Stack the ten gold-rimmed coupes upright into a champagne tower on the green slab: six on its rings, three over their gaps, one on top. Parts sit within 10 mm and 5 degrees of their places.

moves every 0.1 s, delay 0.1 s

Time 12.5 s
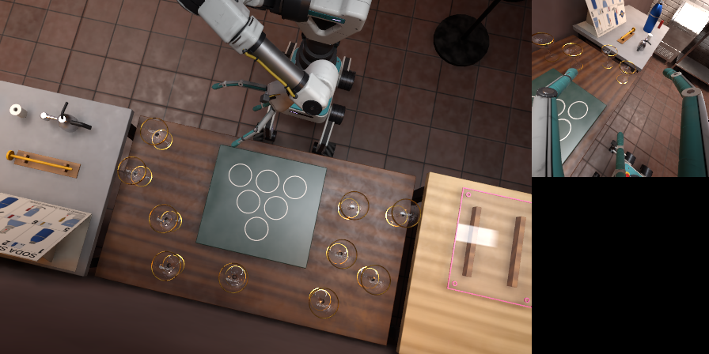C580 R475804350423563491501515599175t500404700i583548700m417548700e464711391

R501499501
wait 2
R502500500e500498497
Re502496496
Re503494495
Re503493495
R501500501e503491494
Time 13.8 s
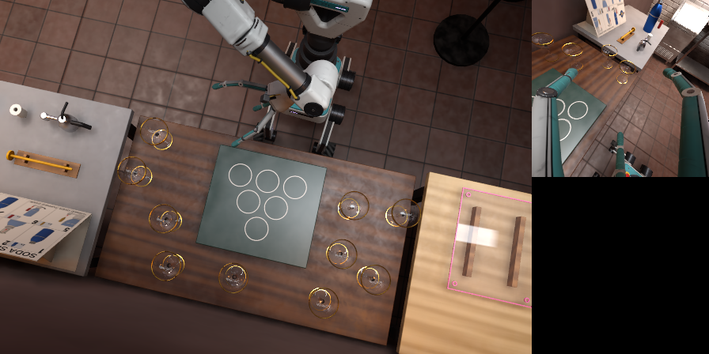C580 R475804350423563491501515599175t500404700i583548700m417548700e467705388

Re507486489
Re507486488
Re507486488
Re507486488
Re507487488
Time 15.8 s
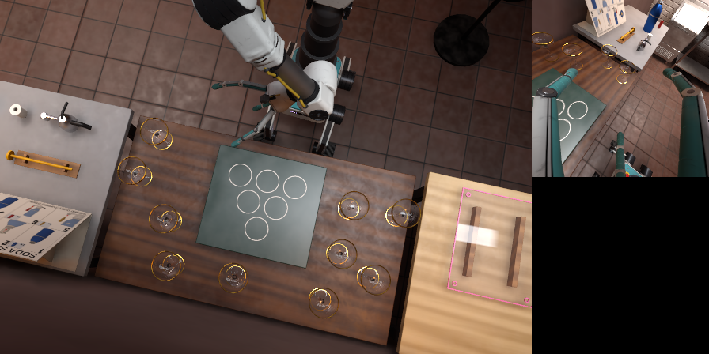C580 R475804350423563491501515599175t500404700i583548700m417548700e479687370

hold
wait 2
R502500501500501499500
R504503501500503496500
R506509501500507492500
R510515501500511486500
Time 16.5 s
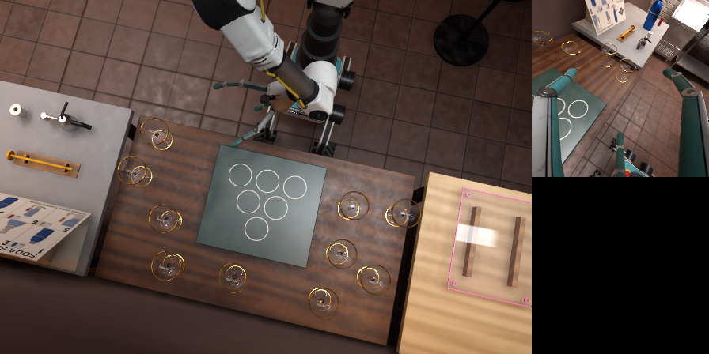C580 R476805350425565492503515599175t500404700i583548700m417548700e479687370

R514520500500516480500
R518524497500520475500e452516505
R521525492499524470500e445520509
R523524485497528467500e438525514
R523521477496531464500e432531520
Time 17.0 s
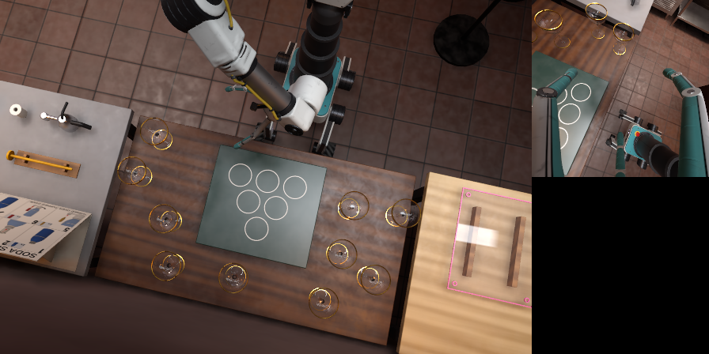C580 R484816350449585509532510594175t500404700i583548700m417548700e464692371

R518516469494534463500e430535526
R510510460492537463500e431537531
R499505453490539465500e433539536
R487500448489539467500e437540540
R474497447489539470500e443538543
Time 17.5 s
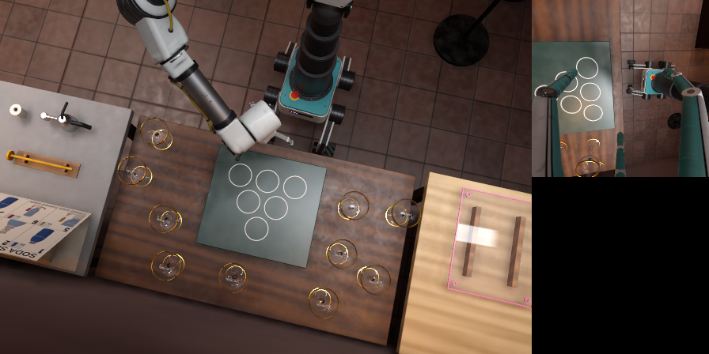C580 R492823336502599512573490567175t500404700i583548700m417548700e438705380

R463495449488537474500
R455495454489535478500
R452495461490531483500
R455496469491526487500
R463496477493519491500
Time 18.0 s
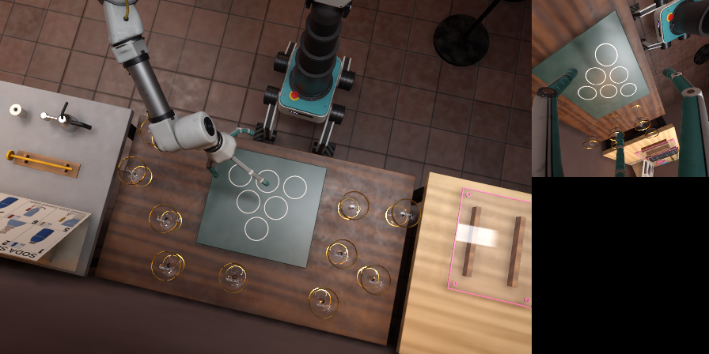C580 R479821315535593489591469529175t500404700i583548700m417548700e418718397

R474497486495513494500
R486498493
hold
hold
hold
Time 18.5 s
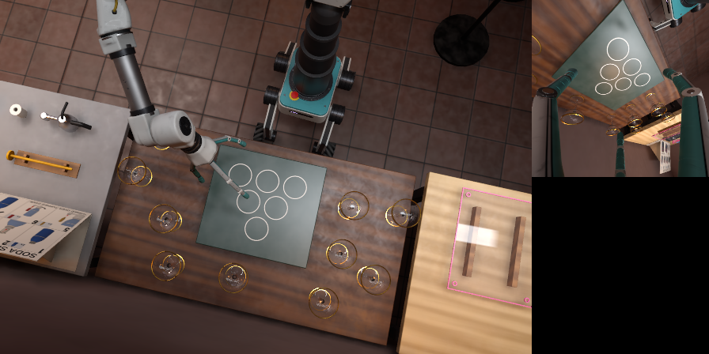C580 R470820309539589478592464518175t500404700i583548700m417548700e413723404

hold
hold
hold
R502498501
R503497502
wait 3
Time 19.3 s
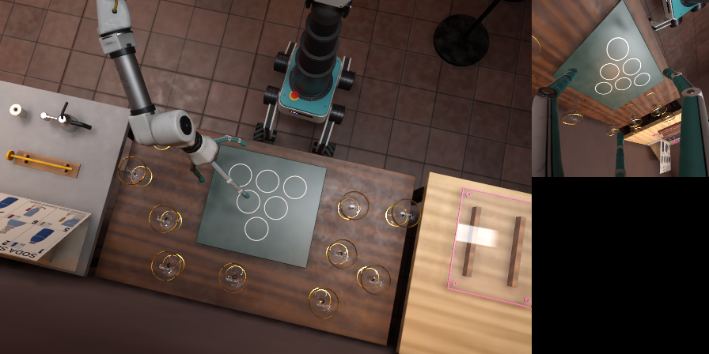C580 R471820310539589478592464518175t500404700i583548700m417548700e413723404

hold
R503499499500501499500
R507499493498503498500e501500498
R515498484496506495500
R523498473494509492500
R530497463492514488500e505515488
R535496453490519484500e506520486
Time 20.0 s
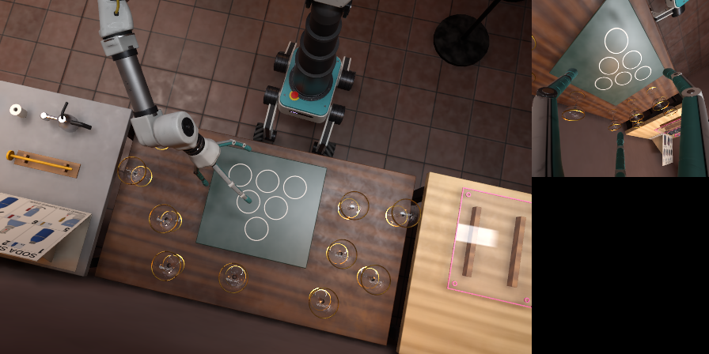C580 R474819305542587473591460514175t500404700i583548700m417548700e414723402

R536495445488524481500e508522484
R534495439488528479500e509529482
R528496436488532478500e511531481
R519498436489536477500
R509502439490539478500
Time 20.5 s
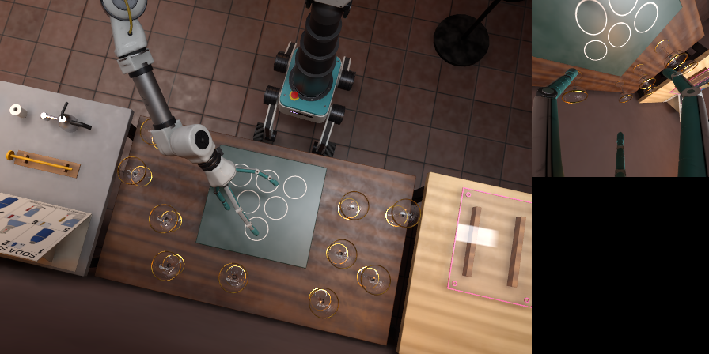C580 R489817281549569447579439493175t500404700i583548700m417548700e418731394

R499508446492541478500
R490514454494541480500e515541485
R483520464496540482500e514541489
R478525475498538485500
R477527485500534487500
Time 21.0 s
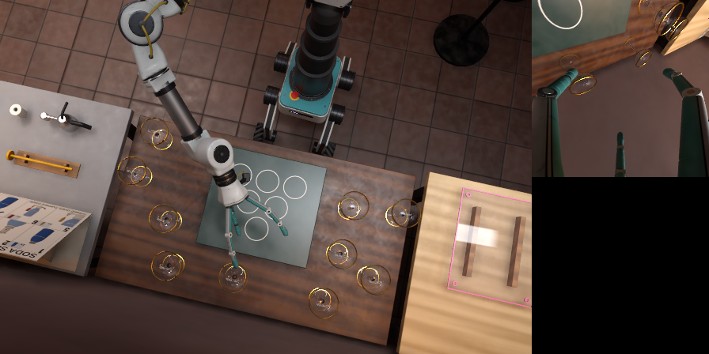C580 R487819257530551419546418466175t500404700i583548700m417548700e424744387

R478527493500530490500
R481524498501524493500
R486519501501518496500
R491510501500511497500
R497505501500506499500
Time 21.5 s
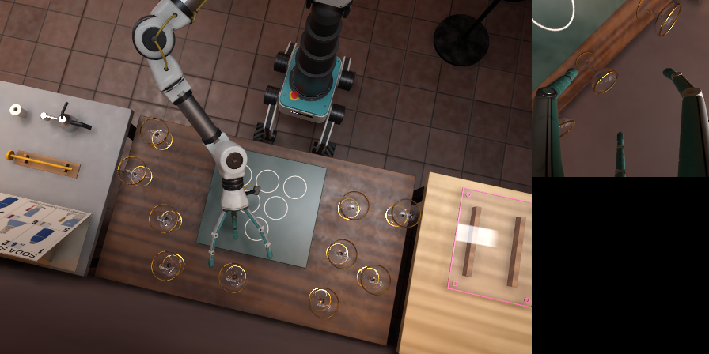C580 R477829252504549413517414452175t500404700i583548700m417548700e429754384

hold
hold
hold
hold
R500500497t500502500i499499500m501499500
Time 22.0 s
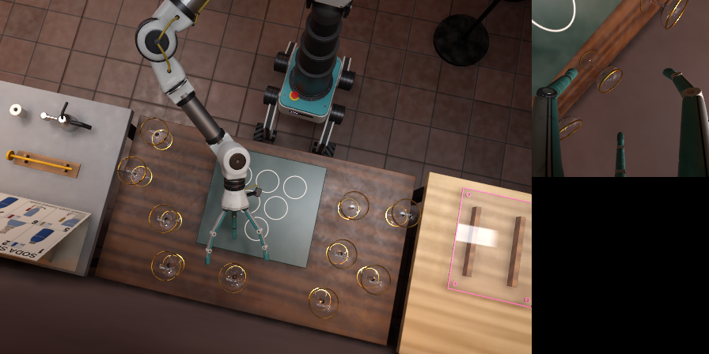C580 R475831252500549413514414452175t500404700i583548700m417548700e430756384

R499502492501500500500t500507500i494496500m506496500
R499504486505503498500t500512500i490494500m510494500
R499504483510506496500t500512500i490495500m510495500
R499502482514509495500t500511500i490495500m510495500
R499501482516511494500t500511500i490495500m510495500e528471471
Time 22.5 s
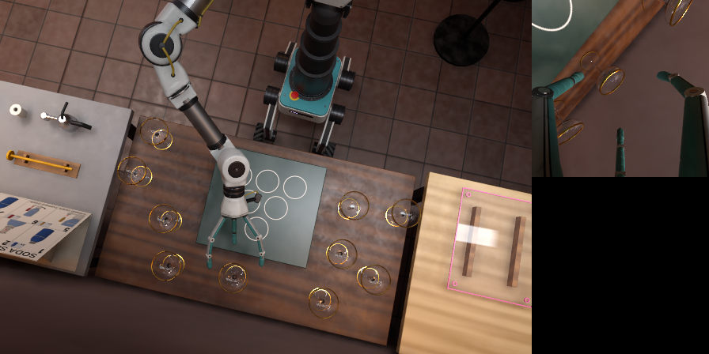C580 R474833248499554416510417446153t500417700i572542700m428542700e433755380

R499503483517511494500t500511500i491494500m509494500e530476473
R499504485517511493500t500511500i491494500m509494500e531481475
R500507487514509494500t500504501i495497501m505497501e528492480
R500507490510506496500t500514501i481489501m519489501e523498485
R501506495506504498500t500501500i498499500m502499500e515504491
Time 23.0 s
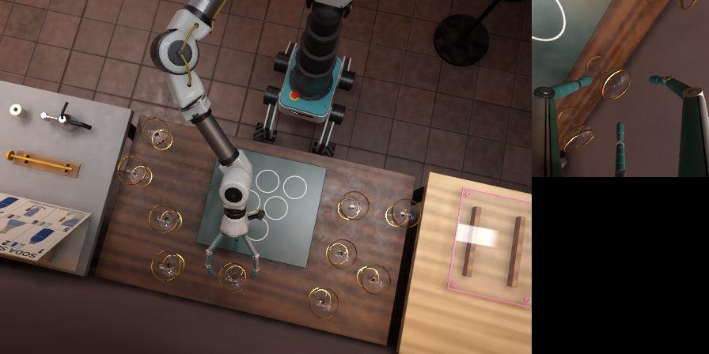C580 R473836242493571430494430429124t500432700i559534700m441534700e444746370

Rt500509500i490494500m510494500
R501500500t500494499i508505499m492505499
hold
hold
hold
